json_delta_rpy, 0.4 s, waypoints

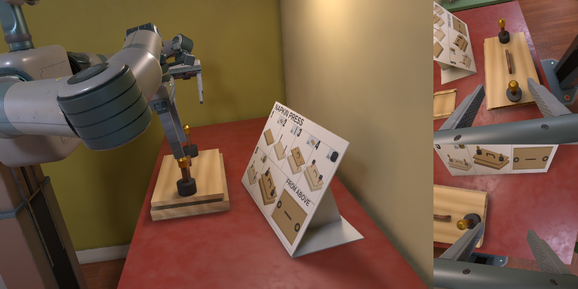R 450 -171 268, 13 2 -99, 0 -100 -2, 91. L 449 291 264, -1 -66 -76, -100 2 0, 90. Base. Camera 557 -965 565, -2 93 -36, 99 -3 -14

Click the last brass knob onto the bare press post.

{"right": {"position": {"x": 6.2, "y": -48.5, "z": 0.9}, "rotation": {"roll": 0.0, "pitch": -4.7, "yaw": 15.3}}, "left": {"position": {"x": 4.4, "y": 76.9, "z": -0.4}, "rotation": {"roll": 1.8, "pitch": 0.1, "yaw": -1.6}}, "base": {"forward": 0.1, "left": -0.1, "turn_left": 0.0}}
